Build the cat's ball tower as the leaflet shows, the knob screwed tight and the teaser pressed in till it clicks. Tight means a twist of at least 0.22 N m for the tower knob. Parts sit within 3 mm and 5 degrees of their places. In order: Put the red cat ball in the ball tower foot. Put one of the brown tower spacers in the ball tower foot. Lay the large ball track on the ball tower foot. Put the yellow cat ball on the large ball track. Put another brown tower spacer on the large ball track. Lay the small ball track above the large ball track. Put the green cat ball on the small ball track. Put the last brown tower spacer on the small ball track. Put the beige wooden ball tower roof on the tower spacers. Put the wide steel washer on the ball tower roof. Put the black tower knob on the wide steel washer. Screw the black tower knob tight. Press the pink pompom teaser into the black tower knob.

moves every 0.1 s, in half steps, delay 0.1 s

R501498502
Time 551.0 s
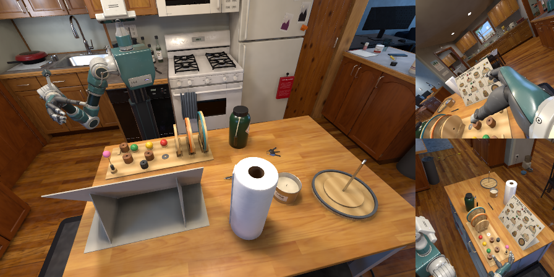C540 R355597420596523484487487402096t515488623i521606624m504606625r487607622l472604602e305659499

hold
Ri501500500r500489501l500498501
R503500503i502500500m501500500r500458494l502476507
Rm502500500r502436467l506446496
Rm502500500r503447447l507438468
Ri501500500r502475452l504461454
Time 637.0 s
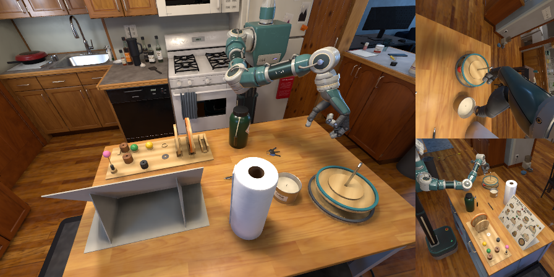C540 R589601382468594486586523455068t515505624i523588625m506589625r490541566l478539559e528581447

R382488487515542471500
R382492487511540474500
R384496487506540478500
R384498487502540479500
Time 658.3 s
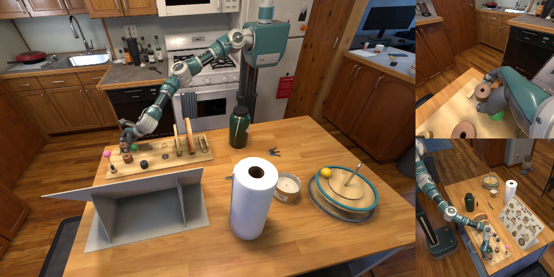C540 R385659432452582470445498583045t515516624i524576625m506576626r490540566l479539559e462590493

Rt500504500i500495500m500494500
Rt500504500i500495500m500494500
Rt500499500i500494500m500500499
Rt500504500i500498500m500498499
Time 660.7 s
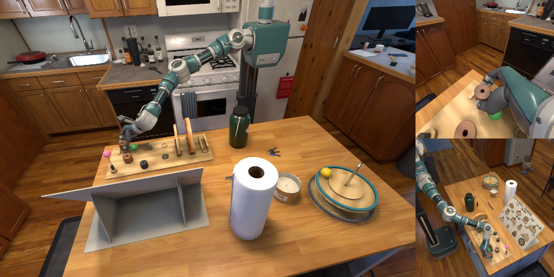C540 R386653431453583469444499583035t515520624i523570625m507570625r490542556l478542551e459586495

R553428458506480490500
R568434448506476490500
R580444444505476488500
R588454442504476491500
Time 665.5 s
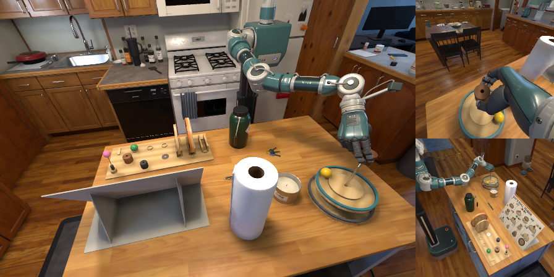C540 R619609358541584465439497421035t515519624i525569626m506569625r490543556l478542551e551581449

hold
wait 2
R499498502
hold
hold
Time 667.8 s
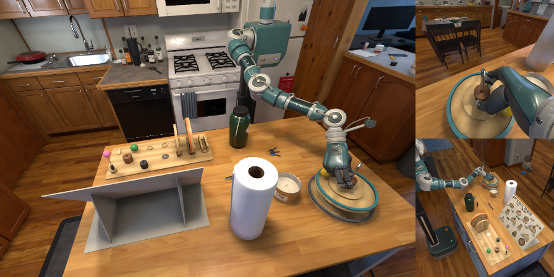C540 R618641358541584465439497421035t515519625i525569626m506569625r490543556l478542551e554595454

R501500504
hold
Rt501517496i498492498m499491497
Rt500506499i499497499m500497499
Rt500499500i500501500m500501500
Rt500499500i501501500
Rt500498500i500502500m500502500
R501496504t500498500i500502500m500502500
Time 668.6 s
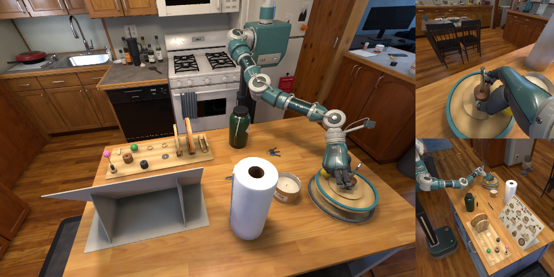C540 R618642358541584465439497421039t515517625i525571626m506571625r490543556l478542551e554595455

R500488506t500495500i500507500m500507500r500499501l500499501
R494476510t500493500i500510500m500510500r500499502e485490492
R489464511t500496500i499508500m500508500r500499505l501498505
R480450512501496504500r500499504l501499504
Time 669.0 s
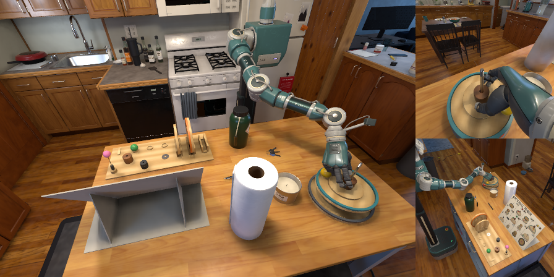C540 R618639359541584465439496421052t515512625i525579626m506579625r490542557l478541552e552595454

R475440513502490506500t500501500r500499507l501499506
R461428511503482512500l500499504
R449424512507472517500r500499505l500499504
R435422512508462521500r500500502l500500502e418460481
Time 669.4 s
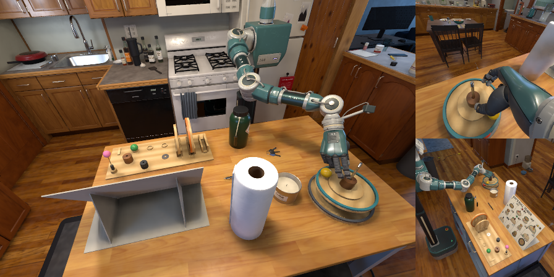C540 R611627361539587470446495416054t515512625i524581626m506581625r490541564l479539558e542592451

R423422515508456523500
R414426520509452524500
R410432525508448523500
R405440531505448519500
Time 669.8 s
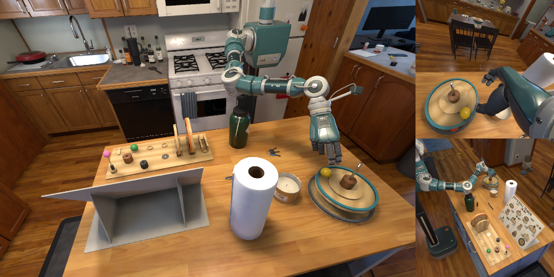C540 R594612364531594487475494403054t515512625i524581626m506581625r490541566l479539559e524584449

R400450536505448517500
R399456541504448515500e407474524
R400462545505448511500e407476532
R400468549503448510500
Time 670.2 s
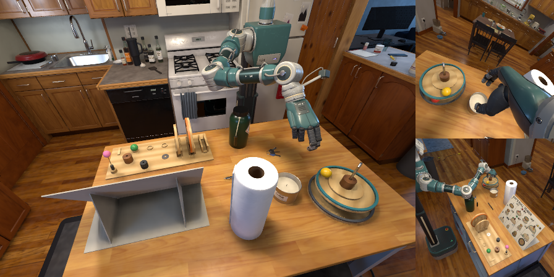C540 R574603372521598500512497401054t515512625i524581626m506581625r490541566l479539560e504579452

R399474553502448508500
R399476555502448506500
R400480557499450504500
R400482559499450502500
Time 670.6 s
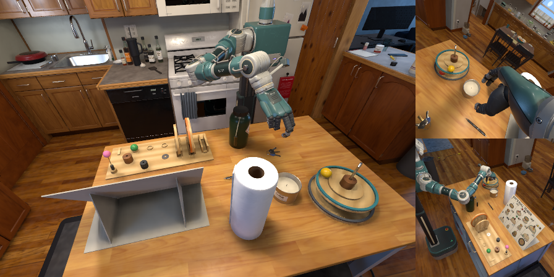C540 R552598383515599508546500411054t515512625i524581626m506581625r490541566l479539560e486576461

R399486562498450501500
R399488562496450499500
R399490564494450500500
R399492564494450500500
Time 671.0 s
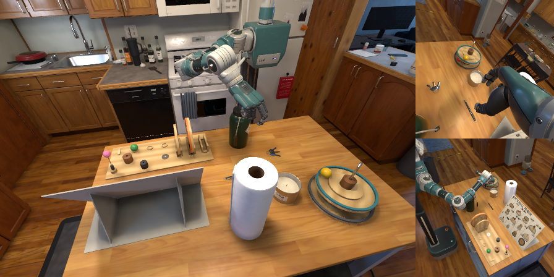C540 R531595395511599509574498433054t515512625i524581626m506581625r490541566l479539560e472576472

R399496564493450498500
R399502564493450496500
R399506564493452496500e465484547
R399512564493454496500
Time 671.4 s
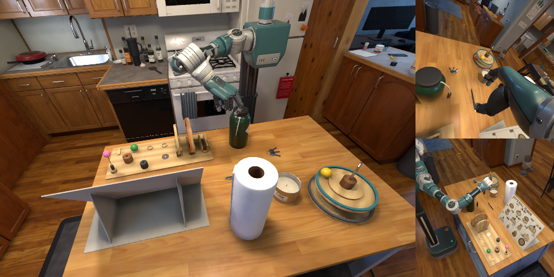C540 R508595409510599507594492467054t515512625i524581626m506581625r490541566l479539560e461573486

R400518565493454496500
R404528564493456496500
R406532564490458494500
R411538560490460494500
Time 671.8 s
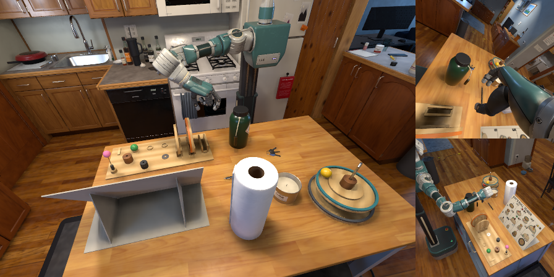C540 R491599420512599504599488494054t515512625i524581626m506581625r490541566l479539560e457571494

R419542558492464494500
R436546547495472495500
R452548536495478497500
R472546525498486499500
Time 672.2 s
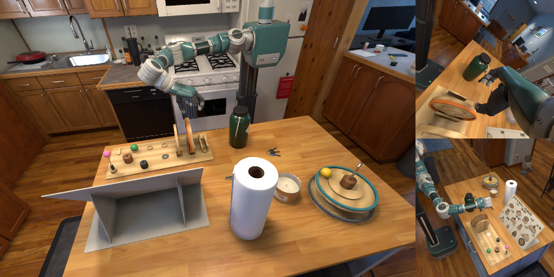C540 R475607430516599501597484518054t515512625i524581626m506581625r490541566l479539560e453568501

R485542514500492500500
R496526507
hold
hold
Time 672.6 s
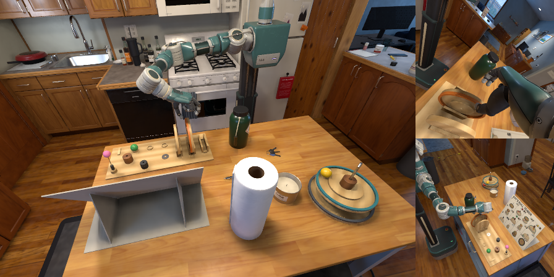C540 R472615432516599501596484523054t515512625i524581626m506581625r490541566l479539560e453569502

hold
R499512504498500501500t500505500i500495500m500495500
R495528504
R493544504498502501500i500495500m500495500
R495548504t500504500i500494500m500495500
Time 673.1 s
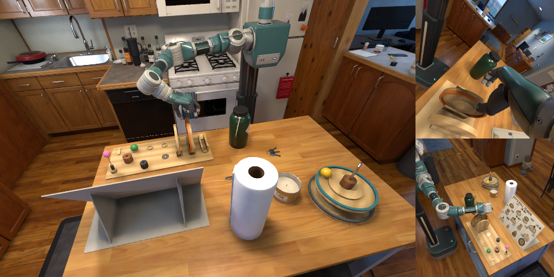C540 R471617433516599501596484523048t515515625i524578626m506578625r490541566l479539560e453569503

R497546505t500504500i500494500m500495500
R499540502t500504500i500494500m500495500
R501530502t500504500i500494500m500495500
R501522502t499505500i500494500m500495500
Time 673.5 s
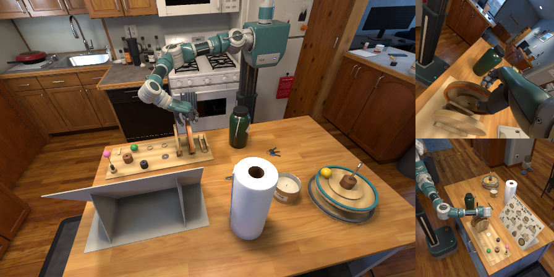C540 R470627433516599500596484523037t516520625i524571626m506572625r490541566l479539560e453571502

Rt499505500i500494500m500495500
R503502503t500505500i500494500m500495500
R503498503t500505500i500494500m500495500
Rt500505500i500494500m500495500
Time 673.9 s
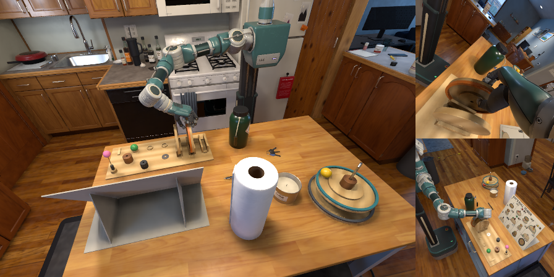C540 R470630433516599500596484523025t515525625i524564626m506566625r490541566l479539560e454572502

Rt500505500i500493500m500495500
Rt500505500i500493500m500495500
Rt500506500i500493500m500494500
Rt500506500i500494500m500494500
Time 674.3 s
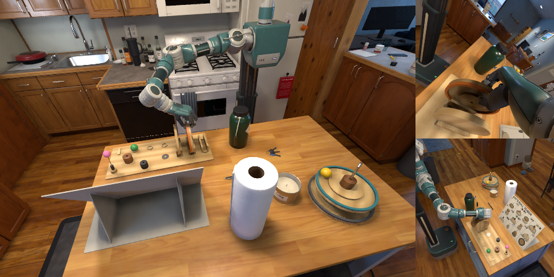C540 R470630433516599500596484523013t515531625i524557626m506560626r490541566l479539560e454572502

Rt500501500i499498499m500494500
Rm500494499
Rt501515495i497490496m500495497r500500499l500500499
Rt503528490i497485495m499491495r500500497l500500497
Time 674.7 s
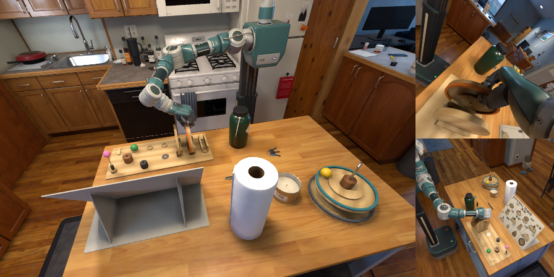C540 R470630433516599500596484523008t515532625i524554626m506554626r490541566l479539560e454572502

Rt504537483i496481492m499487491l501500497
Rt504535484r500500497
Rt504535484i495480492m498485492r500500497l501501498
Rm496486492l501500498
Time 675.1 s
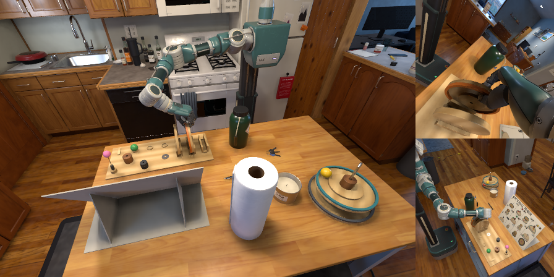C540 R470630433516599500596485523004t515534625i521553626m509553625r490540563l479539557e454572502

Ri498480491r500500497l500500498
Rm504487493r500500497l500500498
R503498503i496482492l500500498
R503486503
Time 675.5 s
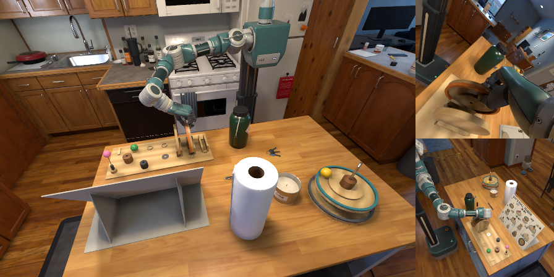C540 R470630432516599500596485523004t517534625i527552626m506553625r491540559l479540554e454572502

R501470504t501535484r499501498l500501498
R503452503
R509442502499498502500
R521442492498498507500
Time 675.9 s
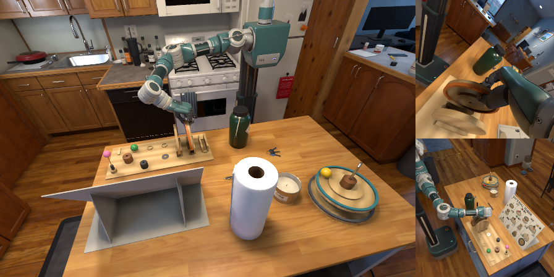C540 R470625432516599500596484522004t518533625i529552626m509553625r490541557l479541552e453570502

R536448481499496513500r500502499l500501499
R558460469498494521500
R575470458495492528500t504535483i491485493m496485491e521518450
R590482450495488533500
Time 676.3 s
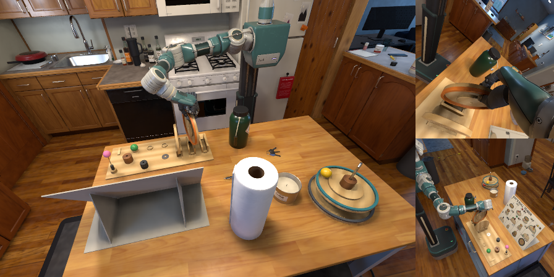C540 R476615428507600499597493525004t515534625i528551626m509554626r490543556l478542551e454571500

R597492448493486535500
R601504447491484534500
R602508449489484534500t508536484i491484493
R603514452486482533500
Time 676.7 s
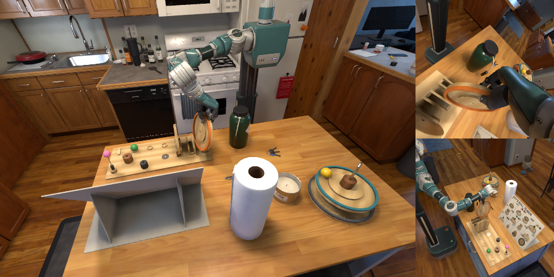C540 R494613417484598494593517534004t512534625i528551626m501554625r490543556l478542551e462576485

R604516456484480532500i491482492m504485491
R603516461483478530500
R602514463483478528500e566506440
R599512468481478528500m498485492
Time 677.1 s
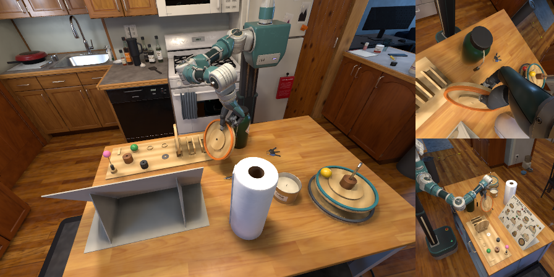C540 R517617405461590479578544544004t513534625i524552626m508554625r490543556l478542551e479581467

R596510471481478528500
R597508475480478526500
R595504475478478525500t510535483
R593502476475476524500
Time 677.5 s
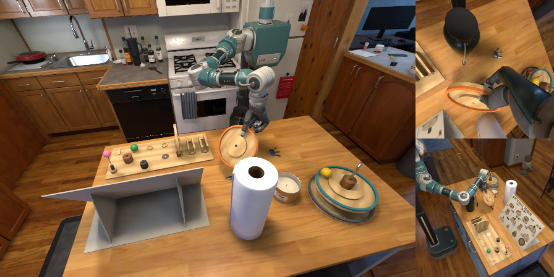C540 R536619398450577461561563548004t512534625i523552626m503554625r490543556l478542551e494581457

R591498477475476522500
R592494478475476522500
R592492478475474522500
R590490481477474521500
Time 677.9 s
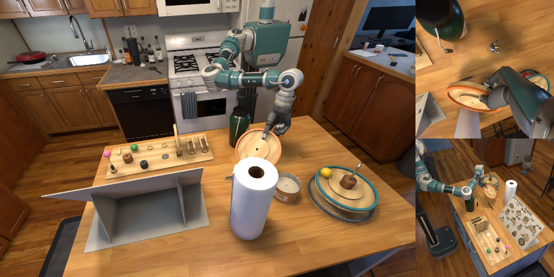C540 R554617391447560441541580544004t513534625i524552626m503554625r490543556l478542551e508581451

R590488481476474519500
R592486480474474518500
R595484477473474516500
R599482476473474514500t508535484i495480491m502484491e574484490
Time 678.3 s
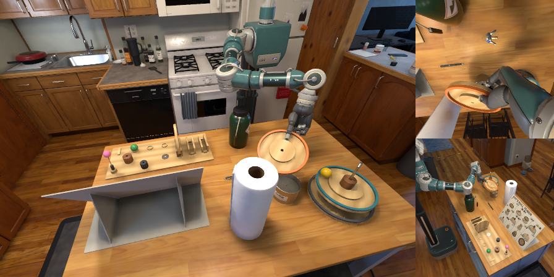C540 R570615386451544425524590537004t513534625i524552626m503554625r490543556l478542551e519579448

R603484475473472514500e577484493
R605484475472472512500e578488497
R605486475474472511500m498485492e579492501
R601486476476474511500e576492506
